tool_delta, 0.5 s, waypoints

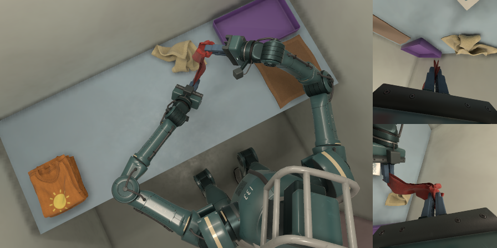R 80 854 363, -83 49 27, -46 -87 16, 5. L 44 1072 317, 38 51 77, -91 8 40, 4. Base. Camera 2061, 0 99 13, 100 0 0

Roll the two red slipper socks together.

R500500500500500500495 L501502502500500500496 B500500500
